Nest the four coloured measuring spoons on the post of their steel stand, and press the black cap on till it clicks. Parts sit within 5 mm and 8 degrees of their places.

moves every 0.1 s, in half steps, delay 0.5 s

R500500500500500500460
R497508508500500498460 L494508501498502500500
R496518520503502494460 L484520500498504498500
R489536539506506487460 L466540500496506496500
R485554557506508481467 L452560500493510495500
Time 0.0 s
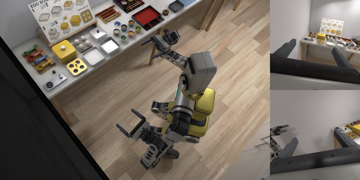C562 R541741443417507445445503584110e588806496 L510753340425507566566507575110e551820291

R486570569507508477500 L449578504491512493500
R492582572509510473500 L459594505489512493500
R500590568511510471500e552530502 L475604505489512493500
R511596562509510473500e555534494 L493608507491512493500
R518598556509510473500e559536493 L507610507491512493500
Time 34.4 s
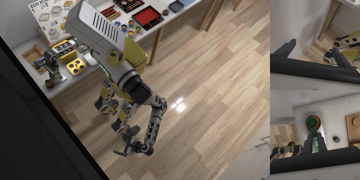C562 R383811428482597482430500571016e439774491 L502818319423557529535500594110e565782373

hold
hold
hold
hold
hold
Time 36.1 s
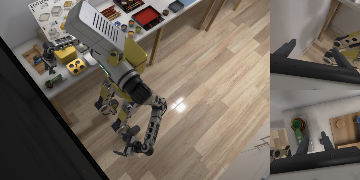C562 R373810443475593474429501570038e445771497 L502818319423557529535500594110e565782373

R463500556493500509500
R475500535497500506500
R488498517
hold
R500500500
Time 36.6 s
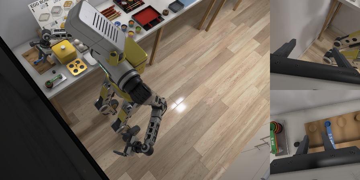C562 R356810467463585461428500569038e447768500 L502818319423557529535500594110e565782373

hold
R500504498
R500512498
R500524498e499512488
R498532498
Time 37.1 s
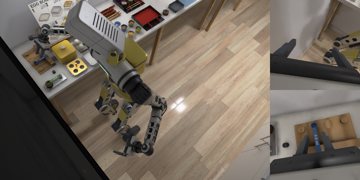C562 R351809474460582459428499569038e445767500 L502818319423557529535500594110e565782373

R498538496
R498534496
R498526498498500500475
R498514500
R500506500
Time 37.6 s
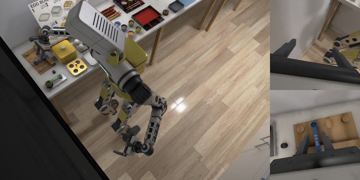C562 R351814473460582459428500569038e445769498 L502818319423557529535500594110e565782373

R500502500500500500495
hold
hold
hold
hold
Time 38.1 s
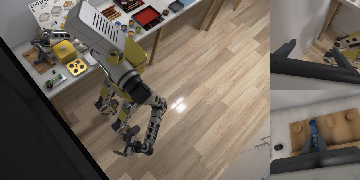C562 R350820473460582458428500569016e444771496 L502818319423557529535500594110e565782373

R500486500
R504470496
R516458478502502500500
R532458455
R548470433e540510496
R557484420e545518488
R562492416498502500500
R564494413
R562492414
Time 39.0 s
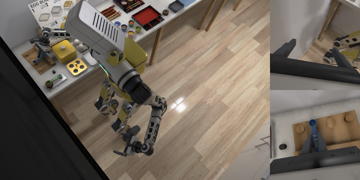C562 R352814471460582459428500570016e446769498 L502818319423557528535500594110e565782373

R560492416500502498500
R559496420
R553500427
R541504444
R527506463
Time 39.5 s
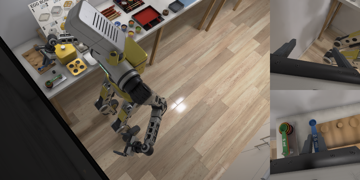C562 R367809450459582460429499571016e458773496 L502818319423557528535500594110e565782373

R512506483
R503502494
R500500498498500500500
hold
hold
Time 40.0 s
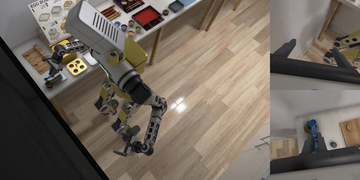C562 R382809431459582460430500572016e465777490 L502818319423557529535500594110e565782373

R500504502
R500510502502498500500
R500514500
R500516500
R500518500
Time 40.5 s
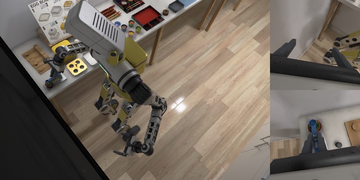C562 R384809428459582459430500572016e466778489 L502818319423557529535500594110e565782373

R500518500500500500514e509506491
hold
hold
R500500500
hold
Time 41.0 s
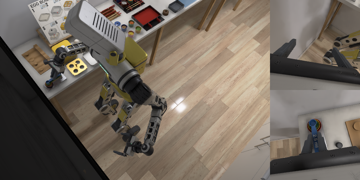C562 R384812428460582460429500571016e466778489 L502818319423557529535500594110e565782373

hold
R498484502
R497472510
R491482535507506491500
R486504560514512483500
R479520576518514478500
R480524580518514478500
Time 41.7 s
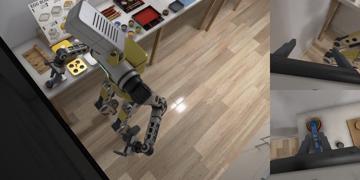C562 R384814428460582460429500571030e467779488 L502818319423557529535500594110e565782373

R484520566514510483500
R490514543511506489500
R496506520506504495500
R499502506
hold
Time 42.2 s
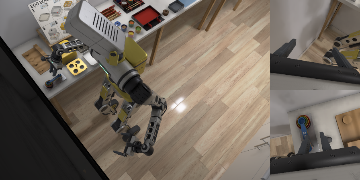C562 R380813442467590472436501576030e459776492 L502818319423557529535500594110e565782373

hold
R500512500
R500524498
R500534498
R498536498
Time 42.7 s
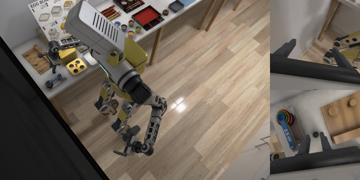C562 R378816450473594479439500579030e457775494 L502818319423557529535500594110e565782373

R498532498
R498526498
R500514500
R500504500
hold
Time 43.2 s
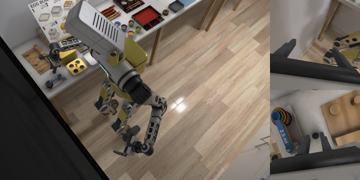C562 R378821450473594479439500579030e457775493 L502818319423557529535500594110e565782373

R500500500500500500484
hold
R500502500
hold
hold
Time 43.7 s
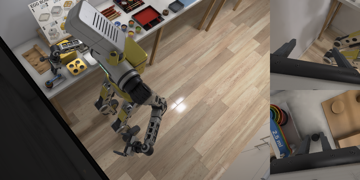C562 R378826450473594479439500579030e458776492 L502818319423557529535500594110e565782373

R500502500500500498490
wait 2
R500486500
R500466500
R504440498e493494509
R509428493500496500500e491492511
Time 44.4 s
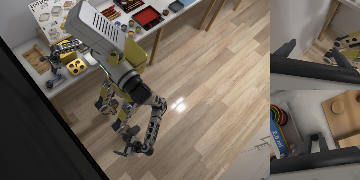C562 R378826450473594479439500579021e457776492 L502818319423557529535500594110e565782373

R519442484500484500500
R526464477500470500500
R532478473500464500500
R533484471500464500500
R535488468500470500500
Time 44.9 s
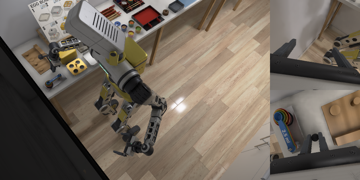C562 R378817449473594479439500579021e457775493 L502818319423557529535500594110e565782373

R535492470500476500500
R534500473500486500500
R528506477
R515504485
R504502496
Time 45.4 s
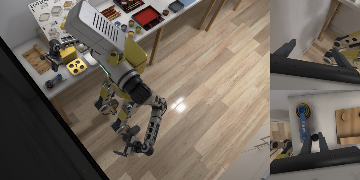C562 R387808442480594472418500558021e455771498 L502818319423557529535500594110e565782373

hold
R500500500
hold
R500504500
R500510500
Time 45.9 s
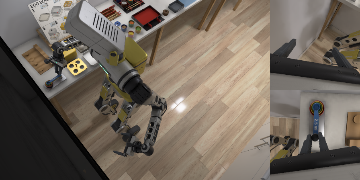C562 R393808437482594471415500552021e457771498 L502818319423557529535500594110e565782373

R500514500
R500516500
R500518500
R500516500
R500510500
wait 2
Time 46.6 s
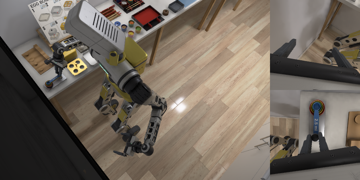C562 R393810437482594471415500552021e458771498 L502818319423557529535500594110e565782373

R500512500500500498500
R500520500
R500528500
R502534500
R502530500
hold
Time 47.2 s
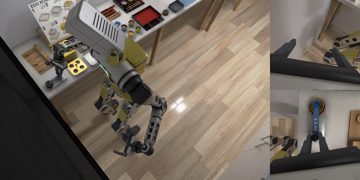C562 R393813437482594471415500552021e458771498 L502818319423557529535500594110e565782373

hold
R502512502e501506494
R502502502
R502498500
R502496500
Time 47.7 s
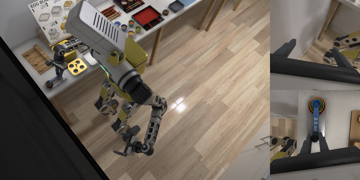C562 R393814437481593470415499552021e459772497 L502818319423557529535500594110e565782373

hold
hold
R500498500
R500500500500500500517
hold
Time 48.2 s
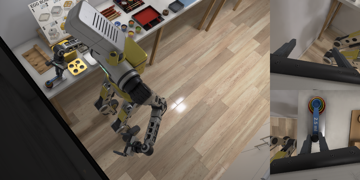C562 R393815437482594471415500552021e459772497 L502818319423557528535500594110e565782373

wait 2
R500498502
R502484504
R505466506
R507440509
R509418513
R512408517
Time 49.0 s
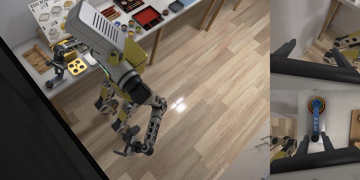C562 R393814437482594471415500553038e459772497 L502818319423557529535500594110e565782373

R512410517
R507430513
R505454508e481486512
R502478504e489488509
hold
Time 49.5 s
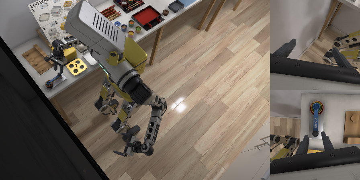C562 R394802439482594471415500553038e457769500 L502818319423557529535500594110e565782373

hold
hold
hold
hold
hold
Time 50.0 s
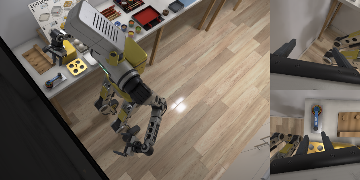C562 R396786442482594471415500553038e453765503 L502818319423557529535500594110e565782373

hold
hold
hold
hold
hold
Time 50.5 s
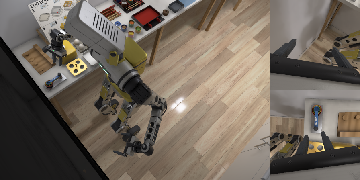C562 R396786442482594471415500553038e453765503 L502818319423557529535500594110e565782373

hold
hold
hold
hold
hold
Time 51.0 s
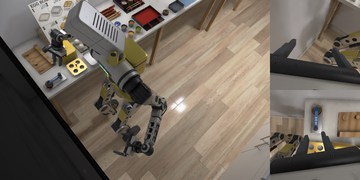C562 R396786442482594471415500553038e453765503 L502818319423557529535500594110e565782373

done
